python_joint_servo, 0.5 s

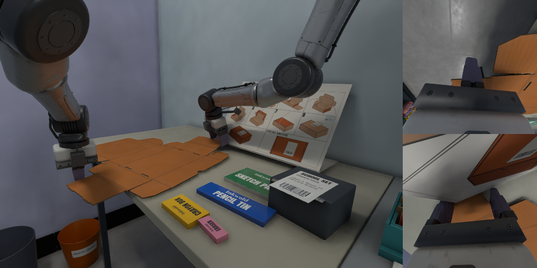R joints 12 -4 2 70 -24 -82 112, 470 -266 41, 1 -33 -94, -94 31 -12, 75. L joints 35 18 -57 44 44 -57 17, 539 247 0, 7 0 -100, -10 -99 0, 0. Torso joints 559. Base. Camera -85 368 260, 70 -67 -23, -69 -72 1
right.servo_j([0.217, -0.067, 0.026, 1.222, -0.415, -1.440, 1.956])
right.gripper.move(0.075)
left.servo_j([0.616, 0.322, -0.992, 0.768, 0.769, -0.995, 0.290])
left.gripper.move(0.000)
torso.move(0.559)
base.move(0.000, 0.000, 0.000)

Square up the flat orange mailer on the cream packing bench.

right.servo_j([0.256, -0.074, 0.056, 1.175, -0.416, -1.401, 2.025])
right.gripper.move(0.037)
left.servo_j([0.615, 0.321, -0.992, 0.770, 0.770, -0.996, 0.290])
